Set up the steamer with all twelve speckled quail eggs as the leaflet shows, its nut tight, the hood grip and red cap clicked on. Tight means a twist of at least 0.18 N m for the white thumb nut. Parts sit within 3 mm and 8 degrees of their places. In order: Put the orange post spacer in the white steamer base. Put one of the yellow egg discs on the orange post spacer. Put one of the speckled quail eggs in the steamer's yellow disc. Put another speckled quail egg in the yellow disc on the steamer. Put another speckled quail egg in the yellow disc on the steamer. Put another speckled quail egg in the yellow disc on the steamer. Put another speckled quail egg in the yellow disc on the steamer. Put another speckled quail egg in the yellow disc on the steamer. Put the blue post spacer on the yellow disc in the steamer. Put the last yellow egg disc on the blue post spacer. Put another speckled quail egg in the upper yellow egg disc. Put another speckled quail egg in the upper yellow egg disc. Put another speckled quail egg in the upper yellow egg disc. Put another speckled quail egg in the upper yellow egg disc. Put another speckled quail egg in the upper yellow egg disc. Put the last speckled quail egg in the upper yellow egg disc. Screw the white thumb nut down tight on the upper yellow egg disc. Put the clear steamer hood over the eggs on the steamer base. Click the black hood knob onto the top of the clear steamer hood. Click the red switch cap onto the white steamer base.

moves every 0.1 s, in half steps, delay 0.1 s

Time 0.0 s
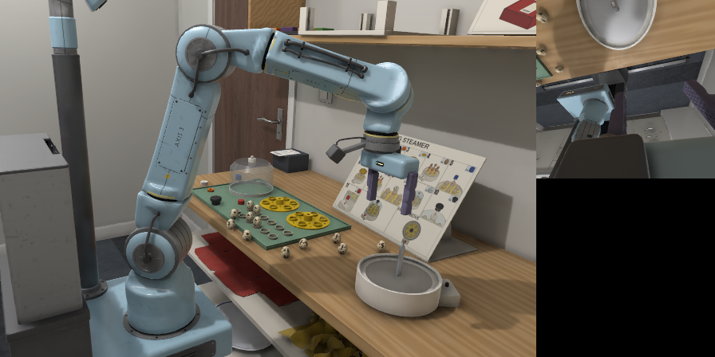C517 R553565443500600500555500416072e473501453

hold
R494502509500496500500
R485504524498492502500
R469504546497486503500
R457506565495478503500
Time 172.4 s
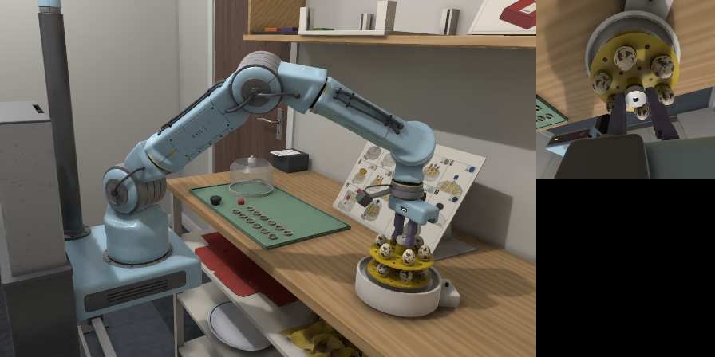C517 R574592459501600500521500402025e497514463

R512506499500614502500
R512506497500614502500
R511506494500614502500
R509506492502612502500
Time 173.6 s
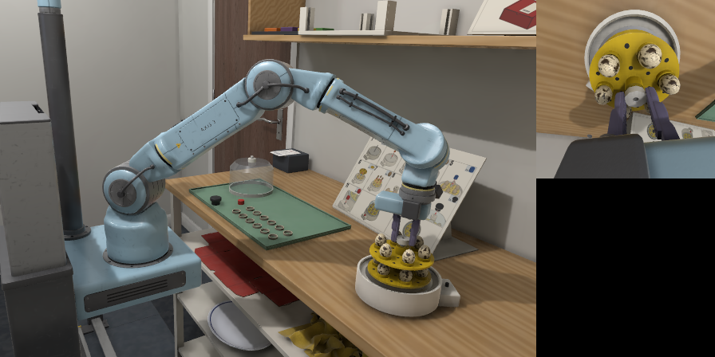C517 R577592454500600500420500560025e503516477

R489508494500614502500
R487508497498608502500e503500526
R489508498498594502500
R492508500500572502500
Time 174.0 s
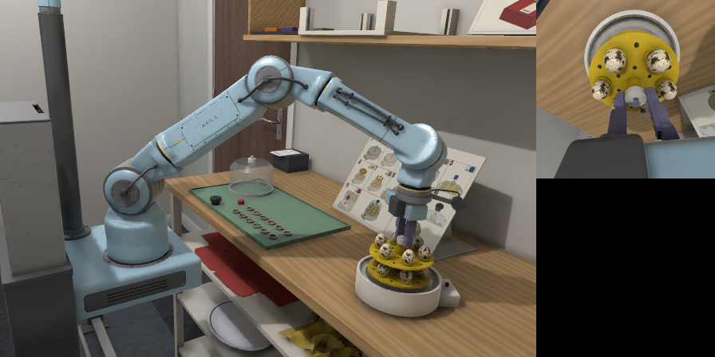C517 R575592453500600500489500599025e503516483

R496508501498538500500
hold
hold
R500500500500500500500
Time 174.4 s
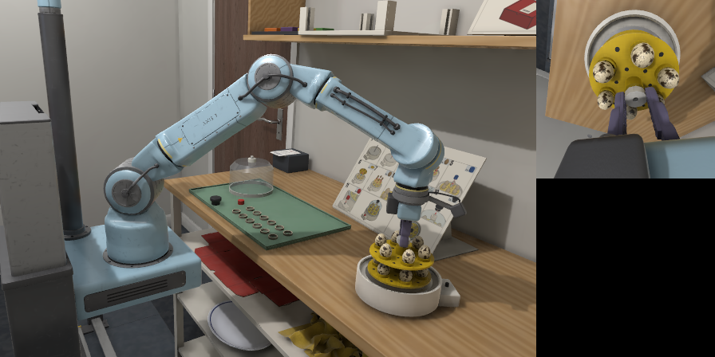C517 R574592453501600500523500597025e504515486

hold
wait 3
R500500500500500500510
hold
R502502498500500500504
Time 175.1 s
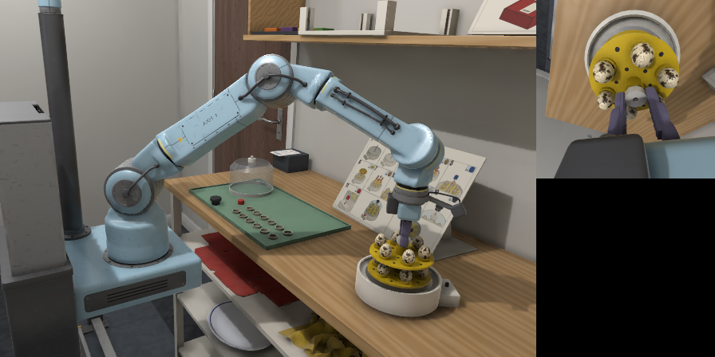C517 R574592453501600500523500597029e503515486

R501506494
R501504494500484502500
R505498497500456500500
R510496500500426500500
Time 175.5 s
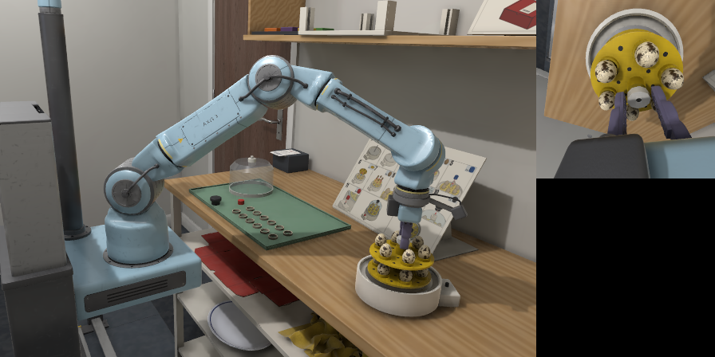C517 R574593452500600500518500598033e504516485

R515498501500402500500
R515500505500390500500
R514500509500384500500
R511500512502382500500
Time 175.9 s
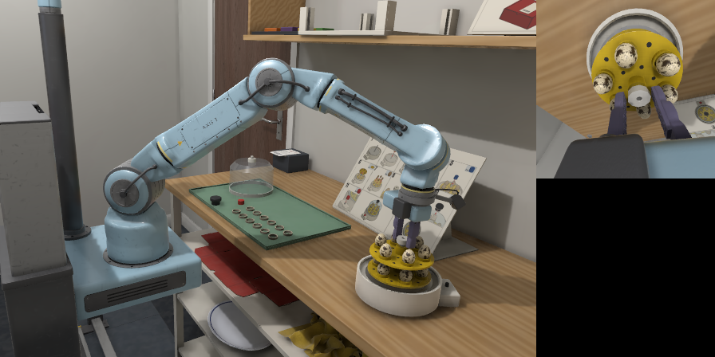C517 R577592453500600500443500582033e504517479

R509500512502382500500e495502468
R505500513500386500500e494500473
R503500516500382498500e493498477
R500500518500384500500e493496479
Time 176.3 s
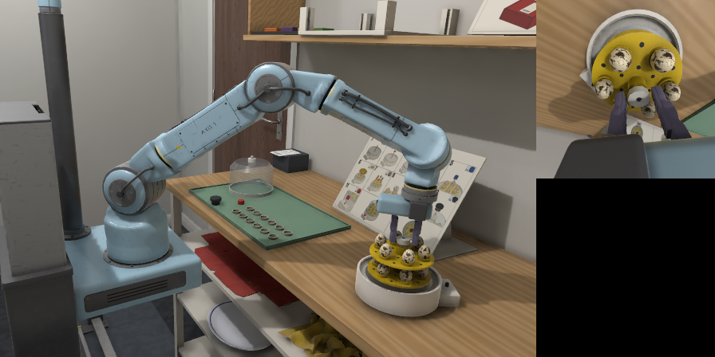C517 R578592455500600500402500518033e503517474

R495500515500384500500e491494479
R491500514502384500500e490494480
R488500513500386500500e487494478
R488498509500384498500
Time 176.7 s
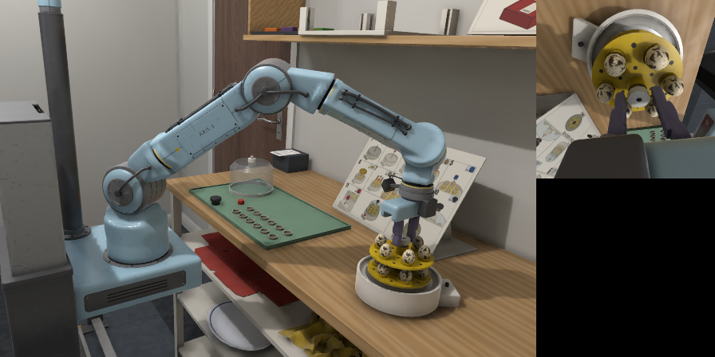C517 R578593459500600500423500436033e501516469

R487498505500388498500
R484500503500388500500
R484500501500388500500
R485500497500390500500
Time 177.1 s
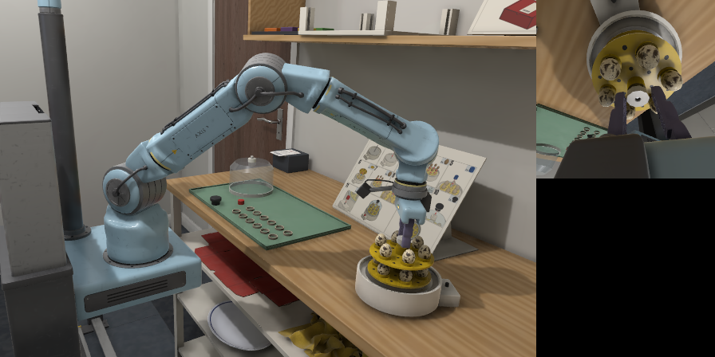C517 R575593460500600500498500400033e498514464

R486500493500390500500
R488500490500394500500e488502464
R489500488500396500500
R493500485502396500500
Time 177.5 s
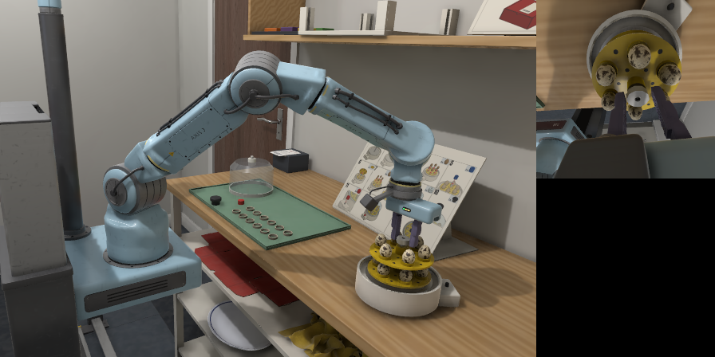C517 R572592459500600500572500431033e495514458

R496500489502406500500
R497500488500424498500
R499500494500456498500
hold
